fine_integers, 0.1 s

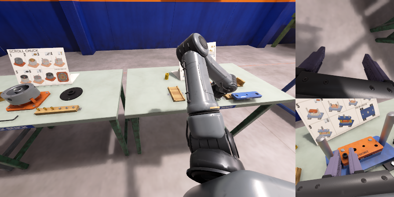R -38 -814 955, 14 -92 -37, -99 -15 0, 22. L 503 96 635, 23 -25 -94, -36 -92 16, 94. Base. Head -73 43. Camera 184 -79 1396, 21 -70 -68, -96 -29 0
-3803,-81440,95543,16145,-13852,10921,2190,50288,9585,63471,28605,-5007,3995,9400,0,0,0,-12782,7516

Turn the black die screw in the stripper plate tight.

-3800,-81466,97902,16541,-14203,10572,2190,50296,9571,63494,28604,-5007,3995,9400,-2,-1,0,-12756,7525
